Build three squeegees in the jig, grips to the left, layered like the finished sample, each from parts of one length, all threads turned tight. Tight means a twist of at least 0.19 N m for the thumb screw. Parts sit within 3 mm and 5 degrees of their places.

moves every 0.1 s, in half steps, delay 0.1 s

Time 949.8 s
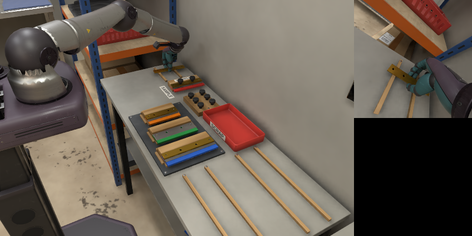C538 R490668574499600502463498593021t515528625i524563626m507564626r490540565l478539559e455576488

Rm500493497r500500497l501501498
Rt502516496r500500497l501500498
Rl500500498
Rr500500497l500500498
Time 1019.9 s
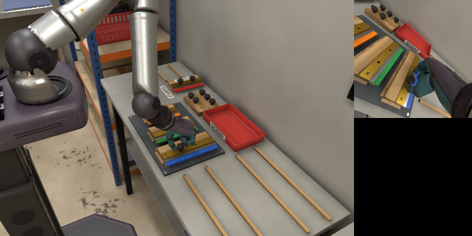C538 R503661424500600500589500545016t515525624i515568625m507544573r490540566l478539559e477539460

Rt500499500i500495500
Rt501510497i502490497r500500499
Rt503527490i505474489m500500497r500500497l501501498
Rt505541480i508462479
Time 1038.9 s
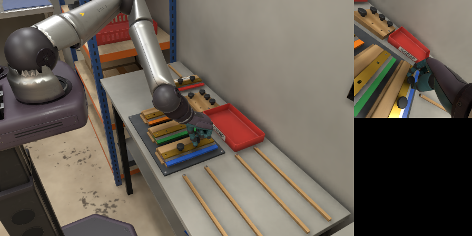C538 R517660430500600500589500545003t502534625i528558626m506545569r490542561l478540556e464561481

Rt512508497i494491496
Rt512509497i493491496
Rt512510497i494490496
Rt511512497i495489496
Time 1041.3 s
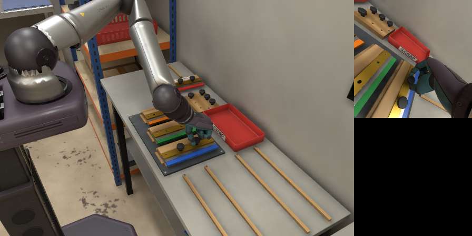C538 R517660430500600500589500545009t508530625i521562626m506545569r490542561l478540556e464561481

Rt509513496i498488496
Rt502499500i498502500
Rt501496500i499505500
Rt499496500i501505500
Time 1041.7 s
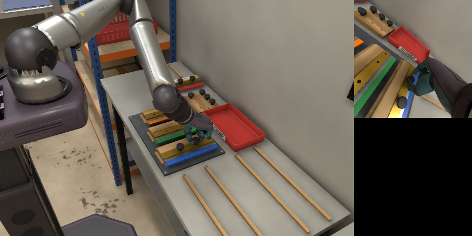C538 R517660430500600500589500545012t515528625i515563625m506545569r490542561l478540556e464561481

Rt494498500i505503500
Rt489502500i511499500
Rt486506500i514494500
Rt489508500i511492500
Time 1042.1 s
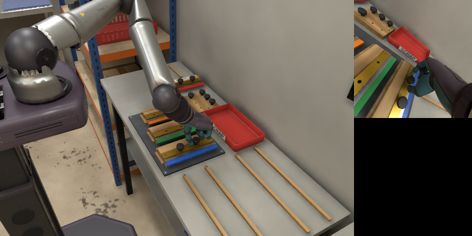C538 R517660430500600500589500545017t509525625i521568626m506545569r490542561l478540556e464561481

Rt496509499i503491499
Rt505512499i496489498
Rt510513498i493487496
Rt511507500i494491497
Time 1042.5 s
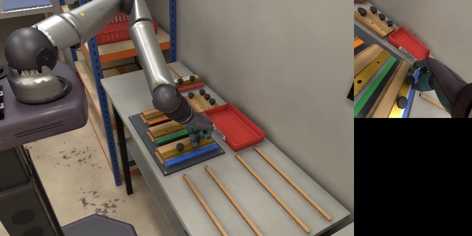C538 R517660430500600500589500545002t500535625i530558625m506545569r490542561l478540556e464561481

hold
Rt511506499i494492497
Rt511507498
Rt512508497i494491496
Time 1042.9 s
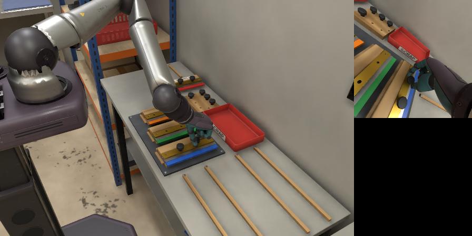C538 R517660430500600500589500545003t503534625i527559626m506545569r490542561l478540556e464561481

Rt512509497i494491496
Rt512510497i494490496
Rt511511497i495489496
Rt510513496
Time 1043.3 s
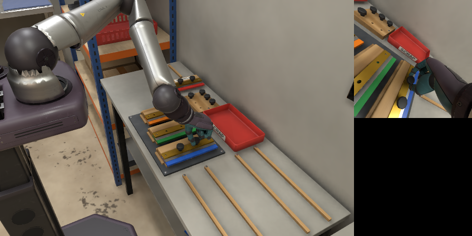C538 R517660430500600500589500545009t509530625i520562626m506545569r490542561l478540556e464561481

Rt504499500i497501500
Rt503497500i499504500
Rt501496500i499505500
Rt498497500i503503500
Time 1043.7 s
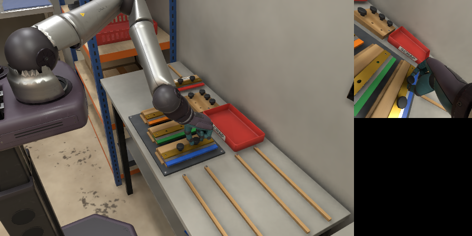C538 R517660430500600500589500545013t513527625i516565626m506545569r490542561l478540556e464561481

Rt491500500i509500500
Rt486504500i513496500
Rt486508500i513493500
Rt493509499i507492499
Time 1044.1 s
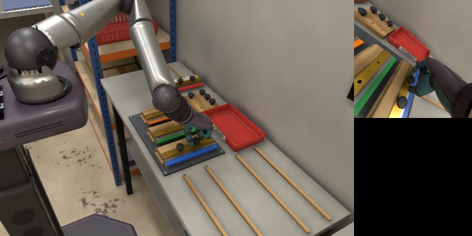C538 R517660430500600500589500545016t506525625i524566626m506545569r490542561l478540556e464561481

Rt502511499i499490498
Rt509512499i493488497
Rt510511499i493488497
Rt511506500i495491498
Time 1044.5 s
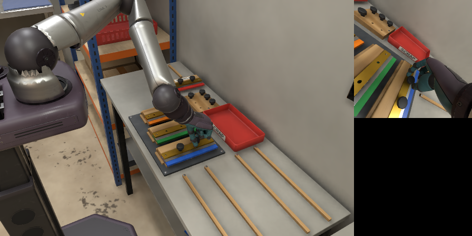C538 R517660430500600500589500545001t501535624i529558625m506545569r490542561l478540556e464561481

Ri495492497
Rt512506499i494492496
Rt512507498i493492496
Rt513509497i494491496
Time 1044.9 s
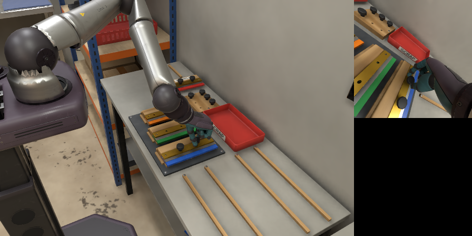C538 R517660430500600500589500545004t503533625i526559626m506545569r490542561l478540556e464561481

Ri494490496
Rt511511497i495489496
Rt510512496
Rt509513496
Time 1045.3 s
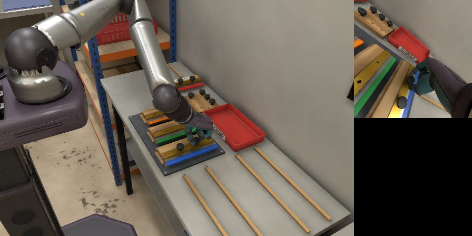C538 R517660430500600500589500545010t510529625i518563626m506545569r490542561l478540556e464561481

Rt503498500i498503500
Rt502495500i499505500
Rt500496500i501505500
Rt494498500i507502500
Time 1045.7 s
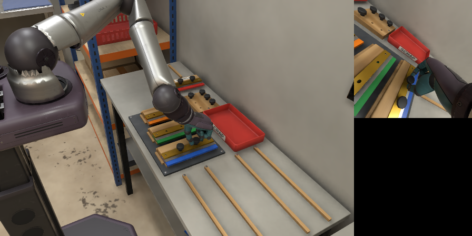C538 R517660430500600500589500545014t514526625i515565626m506545569r490542561l478540556e464561481

Rt488503500i512498500
Rt485507500i514494500
Rt490508499i510492499
Rt498510499i502491499
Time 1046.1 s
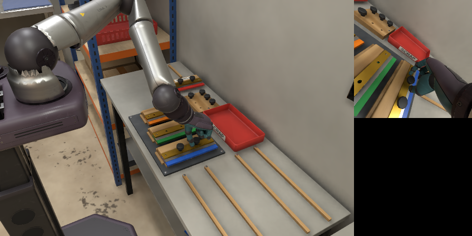C538 R517660430500600500589500545014t503527625i527565626m506545569r490542561l478540556e464561481

Rt507512499i495488497
Rt510513499i492487497
Rt511507500i494491497
hold
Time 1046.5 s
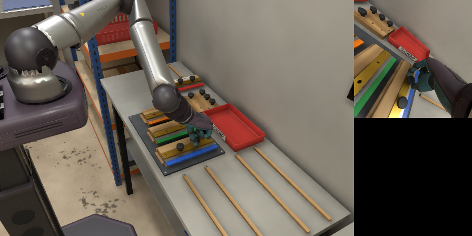C538 R517660430500600500589500545001t501535624i529558625m506545569r490542561l478540556e464561481

Rt512507499i495492497
Rt512507498i494492496
Rt512508497i493491496
Rt512509497i493490496
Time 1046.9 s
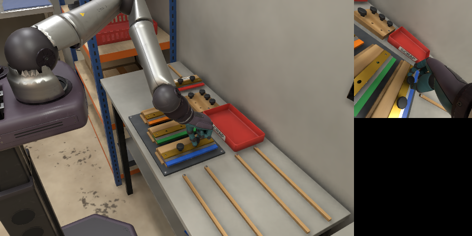C538 R517660430500600500589500545005t504533625i526560626m506545569r490542561l478540556e464561481

Rt511511497i494490496
Rt511512496i496489496
hold
Rt504499500i498501500
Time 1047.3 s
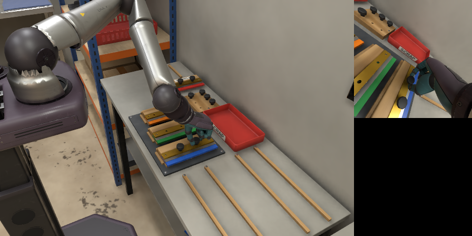C538 R517660430500600500589500545011t511529625i517563626m506545569r490542561l478540556e464561481

Rt502496500i499504500
Rt500496500i499505500
R499500498t496498500i504503500
Rt489501500i510500500
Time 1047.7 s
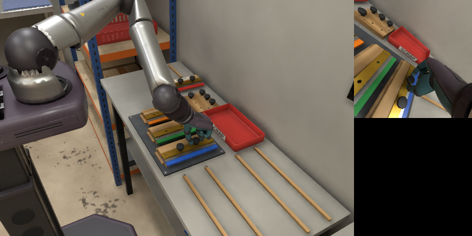C538 R517660430500600500589500545016t515525625i515566626m506545569r490542561l478540556e464561481

Rt486505500i514495500
Rt487508500i512493500
Rt495509499i505492499
Rt504511499i498490498
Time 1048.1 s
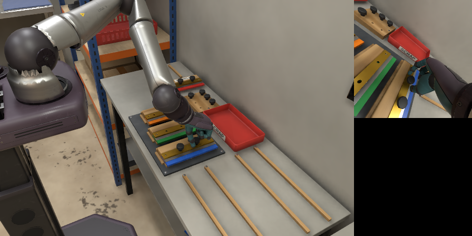C538 R517660430500600500589500545011t501528625i529564626m506545569r490542561l478540556e464561481

Rt510513499i493487497
Rt511507500i494490497
Ri494491497
Rt511507499
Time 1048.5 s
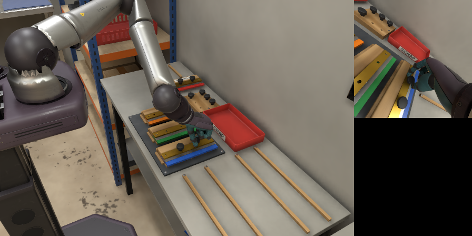C538 R517660430500600500589500545002t502535625i528558626m506545569r490542561l478540556e464561481

Rt511507498i494491496
Rt512508498i494491496
Rt512509497i493491495
Rt512510497i494490496
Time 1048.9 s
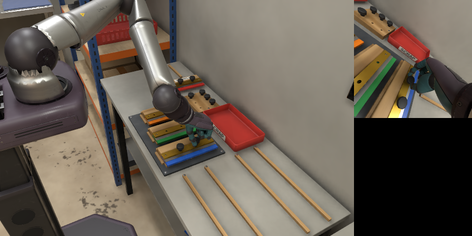C538 R517660430500600500589500545006t505532625i525561626m506545569r490542561l478540556e464561481

Rt511511496i495489496
Rt510512496
Rt504499500i497501500
Rt502497500i498503500
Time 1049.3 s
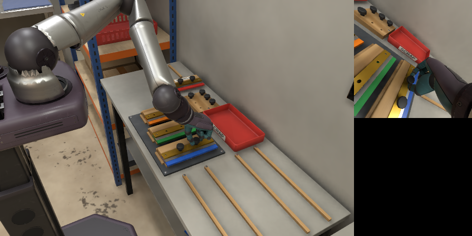C538 R517660430500600500589500545011t513529625i517563625m506545569r490542561l478540556e464561481

Rt501495500i499505500
Rt499497500i502504500
Rt493499500i508501500
Rt487504500i513496500
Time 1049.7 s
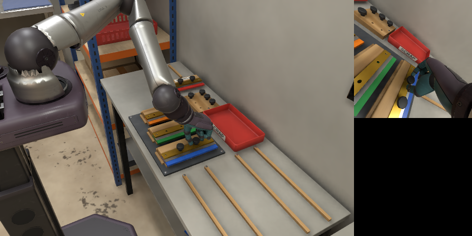C538 R517660430500600500589500545017t514524625i516568625m506545569r490542561l478540556e464561481

Rt486507500i514493500
Rt491509500i508492500
Rt500510500i500491499
Rt508513499i494488497
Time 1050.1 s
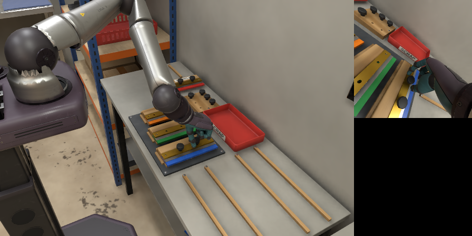C538 R517660430500600500589500545009t499530625i531562626m506545569r490542561l478540556e464561481

Rt511513498i493487496
Rt511507499i495491497
Ri495491497
Rt511506498i494492496
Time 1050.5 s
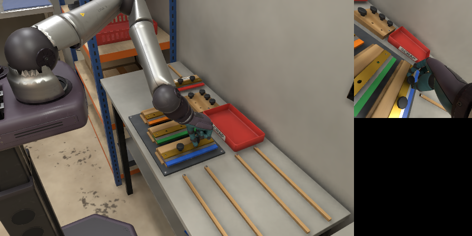C538 R517660430500600500589500545001t502535625i528558626m506545569r490542561l478540556e464561481

Rt511507498i493491496
Rt512508498i493491496
Rt512510497i494490496
Rt512512497i495490496
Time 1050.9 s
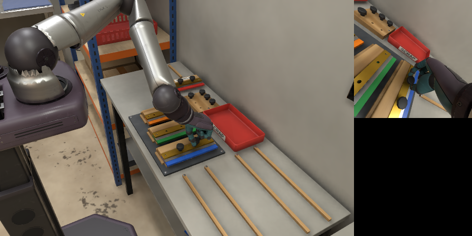C538 R517660430500600500589500545008t506531625i523561626m506545569r490542561l478540556e464561481

Rt511513496i496489496
hold
Rt503499500i498502500
Rt501496500i499505500
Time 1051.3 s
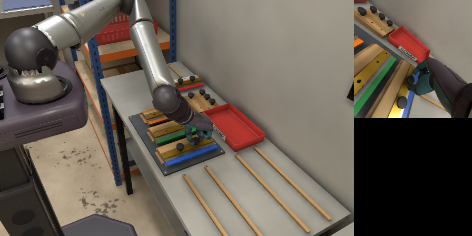C538 R517660430500600500589500545011t514528625i516563625m506545569r490542561l478540556e464561481

Ri500505500
Rt495498499i505503500
Rt489502499i511499500
Rt485506500i514494500
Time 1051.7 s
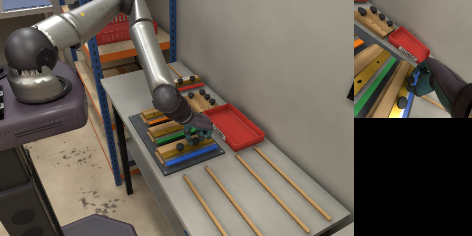C538 R517660430500600500589500545017t514525625i517568626m506545569r490542561l478540556e464561481

Rt489508500i511492500
Rt497509500i504491499
Rt505511499i496489498
Rt510512498i493487496
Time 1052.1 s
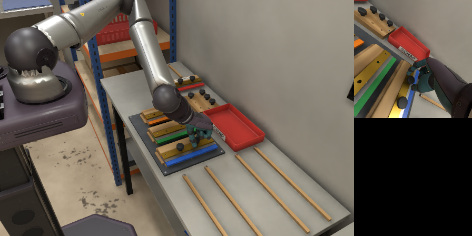C538 R517660430500600500589500545006t499532625i531560626m506545569r490542561l478540556e464561481

Rt511508499i494491497
hold
Rt511506500i494492497
Rt511507498i494492496
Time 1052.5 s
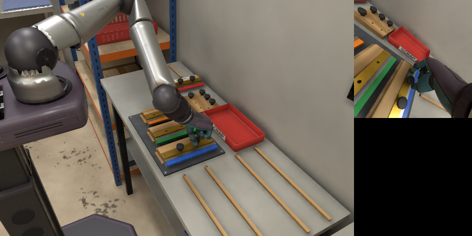C538 R517660430500600500589500545002t503534624i528558625m506545569r490542561l478540556e464561481

Rt512508498i493491496
Rt512509497i493491496
Rt512510497i494490496
Rt511512496i496489496
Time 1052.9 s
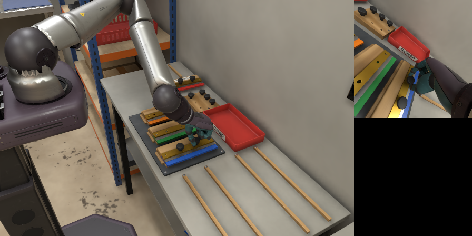C538 R517660430500600500589500545008t507530625i522562626m506545569r490542561l478540556e464561481

Ri498489496
Rt504500500i498501500
Rt502497500i498504500
Rt501496500i499505500
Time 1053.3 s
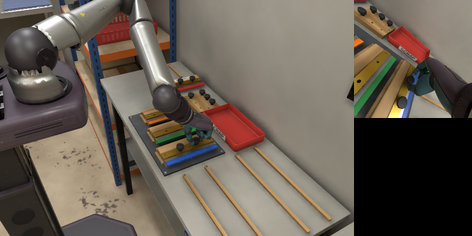C538 R517660430500600500589500545011t513528625i516563625m506545569r490542561l478540556e464561481

Rt498497500i503504500
Rt491500500i509501500
Rt486505500i513496500
Rt486508500i513493500
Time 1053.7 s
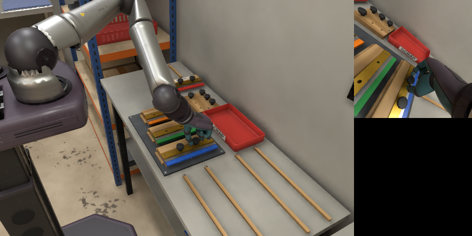C538 R517660430500600500589500545017t511524625i519568626m506545569r490542561l478540556e464561481

Rt493509499i507492499
Rt502510499i499490498
Rt509512499i493487497
Rt510511499i493488497
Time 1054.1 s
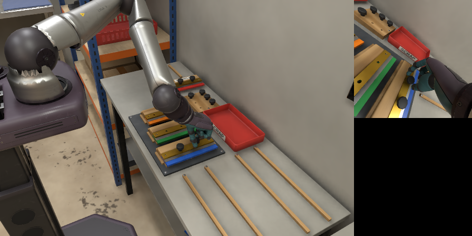C538 R517660430500600500589500545003t499534624i530559625m506545569r490542561l478540556e464561481

Rt511506500i495491498
Rt511506499i495492497
Rt512506498i495492496
Rt512507498i494492496
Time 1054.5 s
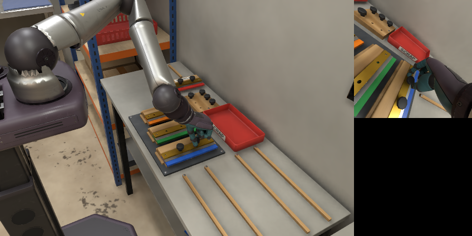C538 R517660430500600500589500545003t502534625i527559626m506545569r490542561l478540556e464561481

Rt512509498i494491496
Rt512510497i494490496
Rt512511497i495490496
Rt511512496i496489496
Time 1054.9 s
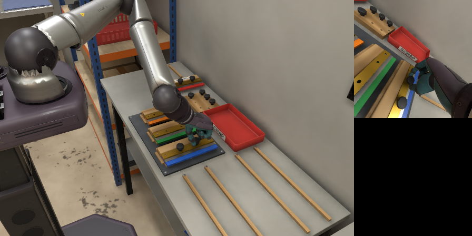C538 R517660430500600500589500545008t508530625i521562626m506545569r490542561l478540556e464561481

hold
Rt504498500i498503500
Rt502495500i499506500
Rt500496500i501505500
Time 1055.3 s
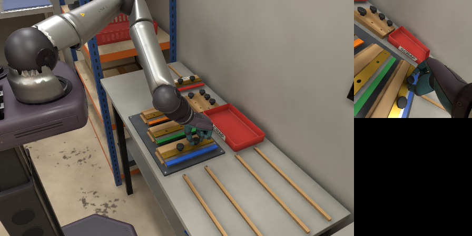C538 R517660430500600500589500545011t513528625i516563625m506545569r490542561l478540556e464561481

Rt494498500i506502500
Rt488503500i512497500
Rt485507500i514494500
Rt490509500i510492500
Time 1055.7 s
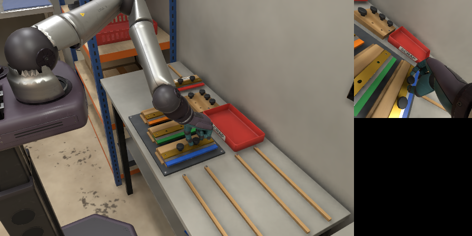C538 R517660430500600500589500545017t509525625i522567625m506545569r490542561l478540556e464561481

Rt498510499i502491499
Rt507512499i495488498
Rt510512498i492487496
Rt511507500i494491497
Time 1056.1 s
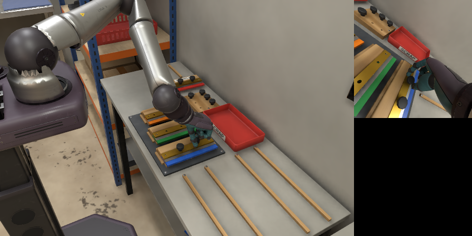C538 R517660430500600500589500545001t501535625i530558625m506545569r490542561l478540556e464561481

hold
Rt511506499i495492496
Rt512507498i494492496
Rt512508497i493491496
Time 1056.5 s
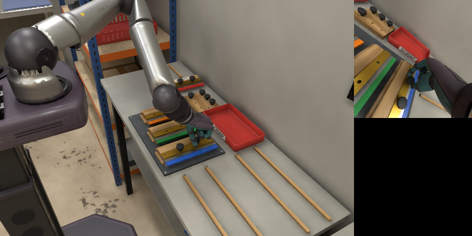C538 R517660430500600500589500545003t503534625i527559626m506545569r490542561l478540556e464561481

Rt513509497i494490496
Ri495490496
Rt511512496i496489496
Rt510513496
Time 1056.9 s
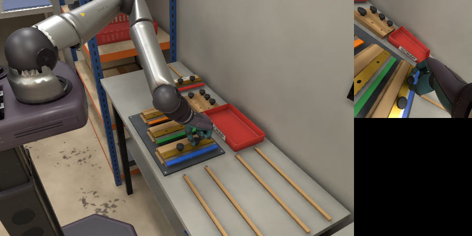C538 R517660430500600500589500545010t509529625i520562626m506545569r490542561l478540556e464561481

Rt504499500i497502500
Rt502496500i499505500
Rt501496500i500505500
Rt497498500i504503500
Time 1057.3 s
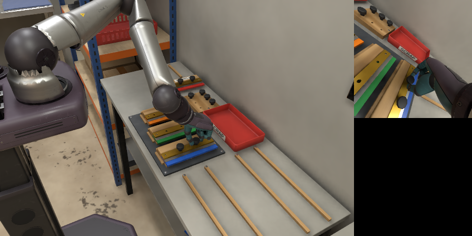C538 R517660430500600500589500545014t514527625i516565625m506545569r490542561l478540556e464561481

Rt490501500i510499500
Rt485505500i513495500
Rt486507500i512493500
Rt495509499i505492499
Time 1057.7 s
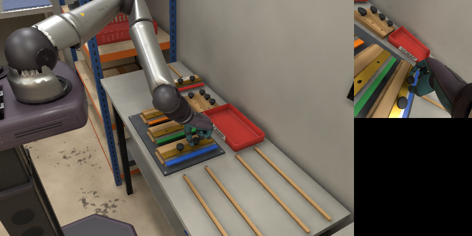C538 R517660430500600500589500545015t505526625i525566626m506545569r490542561l478540556e464561481

Rt504511499i498490498
Rt510513499i493487497
Rt511508500i494490498
hold
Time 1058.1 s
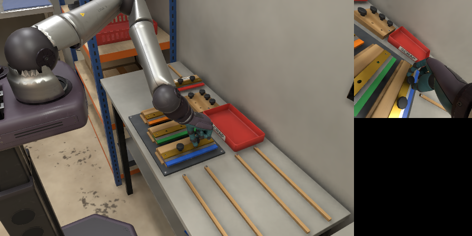C538 R517660430500600500589500545001t501535624i529558625m506545569r490542561l478540556e464561481

Rt511507499i495492497
Rt511507498i494492496
Rt512507497i493491495
Rt512509497i493491495
